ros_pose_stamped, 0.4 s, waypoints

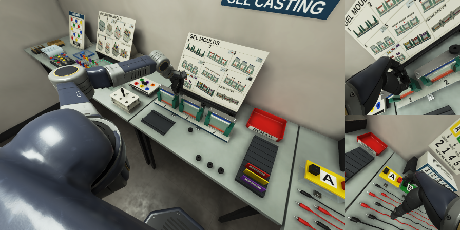R 452 -359 203, 0 0 -100, 100 0 0, 96, tips 15 -12 123, 21 106 124, 4 106 125, -13 107 122, -28 104 102. L 590 388 140, 0 -1 -100, -100 -2 0, 17, tips 15 -28 124, 24 -60 125, 6 -60 125, -10 -43 56, -22 -42 51. Base. Head 37 49. Camera 95 47 617, 52 40 -75, 60 -80 0
right_pose: {position: {x: 0.4523, y: -0.3593, z: 0.2033}, orientation: {x: 0.707, y: 0.707, z: -0.002, w: 0.000}}
right_gripper: {position: 0.0960}
right_thumb: {thumb_x: 0.0149, thumb_y: -0.0120, thumb_z: 0.1231}
right_index: {index_x: 0.0211, index_y: 0.1056, index_z: 0.1242}
right_middle: {middle_x: 0.0040, middle_y: 0.1063, middle_z: 0.1253}
right_ring: {ring_x: -0.0125, ring_y: 0.1067, ring_z: 0.1216}
right_little: {little_x: -0.0282, little_y: 0.1044, little_z: 0.1022}
left_pose: {position: {x: 0.5895, y: 0.3876, z: 0.1405}, orientation: {x: 0.715, y: -0.699, z: 0.004, w: 0.002}}
left_gripper: {position: 0.0167}
left_thumb: {thumb_x: 0.0149, thumb_y: -0.0280, thumb_z: 0.1241}
left_index: {index_x: 0.0240, index_y: -0.0595, index_z: 0.1251}
left_middle: {middle_x: 0.0058, middle_y: -0.0598, middle_z: 0.1248}
left_ring: {ring_x: -0.0102, ring_y: -0.0428, ring_z: 0.0561}
left_little: {little_x: -0.0221, little_y: -0.0421, little_z: 0.0510}
base: {forward: 0.0000, left: 0.0000, turn_left: 0.000}
head: {pan: 0.647, tilt: 0.850}

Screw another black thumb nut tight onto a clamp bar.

right_pose: {position: {x: 0.4523, y: -0.3590, z: 0.2033}, orientation: {x: 0.707, y: 0.707, z: -0.002, w: 0.000}}
left_pose: {position: {x: 0.5883, y: 0.3892, z: 0.1425}, orientation: {x: 0.715, y: -0.699, z: 0.011, w: 0.004}}
left_gripper: {position: 0.0023}
left_thumb: {thumb_x: 0.0178, thumb_y: -0.0437, thumb_z: 0.1199}
left_index: {index_x: 0.0221, index_y: -0.0501, index_z: 0.1217}
left_middle: {middle_x: 0.0054, middle_y: -0.0549, middle_z: 0.1225}
left_ring: {ring_x: -0.0097, ring_y: -0.0414, ring_z: 0.0565}
left_little: {little_x: -0.0217, little_y: -0.0422, little_z: 0.0510}
base: {forward: 0.0001, left: 0.0000, turn_left: 0.000}
